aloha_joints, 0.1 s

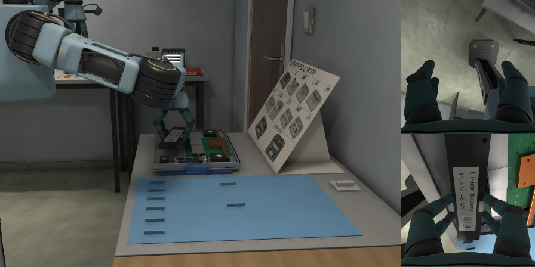R joints 66 37 -75 105 -109 95 -80, 442 -116 67, 0 -1 -100, 82 -57 0, 47, tips 19 -31 130, 19 32 131, -19 32 131, -19 -31 131. L joints 120 75 -75 144 -48 108 -13, 239 223 307, 0 0 -100, 0 -100 0, 112, tips 19 66 131, 19 -66 131, -19 -66 131, -19 66 131. Torso joints 677. Base. Camera -30 -1238 427, 43 86 -28, 90 -44 0
[2.101, 1.311, -1.316, 2.514, -0.844, 1.878, -0.233, 1.00, 0.019, 0.066, 0.131, 0.019, -0.066, 0.131, -0.019, -0.066, 0.131, -0.019, 0.066, 0.131, 1.145, 0.644, -1.309, 1.835, -1.898, 1.660, -1.398, 0.42, 0.019, -0.031, 0.130, 0.019, 0.032, 0.131, -0.019, 0.032, 0.131, -0.019, -0.031, 0.131, 0.677, 0.000, 0.000, 0.000]

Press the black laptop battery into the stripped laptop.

[2.102, 1.311, -1.316, 2.515, -0.842, 1.876, -0.231, 1.00, 0.019, 0.066, 0.131, 0.019, -0.066, 0.131, -0.019, -0.066, 0.131, -0.019, 0.066, 0.131, 1.145, 0.556, -1.360, 1.789, -1.930, 1.624, -1.564, 0.29, 0.019, -0.004, 0.122, 0.019, -0.008, 0.114, -0.019, -0.008, 0.114, -0.019, 0.007, 0.115, 0.677, 0.000, 0.000, 0.000]
